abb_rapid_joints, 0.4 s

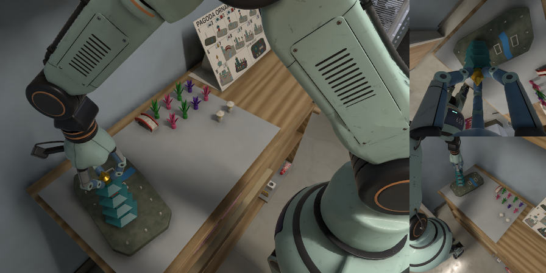R joints -27 33 98 -2 46 97, 465 240 987, 0 0 -100, 37 -93 0, 18, tips 0 -18 146, 14 8 147, -15 9 147. Torso joints 322. Base. Camera 73 374 1516, 40 -52 -75, -79 -61 0
MoveAbsJ [-27.3,32.7,97.5,-2.5,46.3,97.5], vmax, fine, tool0;
g_MoveTo 18.3;
Set_thumb [0.0,-17.6,146.3];
Set_index [14.3,8.3,146.8];
Set_middle [-15.0,8.9,146.6];
Set_torso [321.6];
Set_base [0.0,0.0,0.0];

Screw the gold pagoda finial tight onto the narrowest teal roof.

MoveAbsJ [-27.3,32.7,97.5,-2.4,46.4,148.9], vmax, fine, tool0;
g_MoveTo 3.3;
Set_thumb [0.0,-4.7,140.3];
Set_index [-2.6,-1.6,136.9];
Set_middle [0.9,-1.9,136.8];
Set_base [-0.1,0.0,0.0];
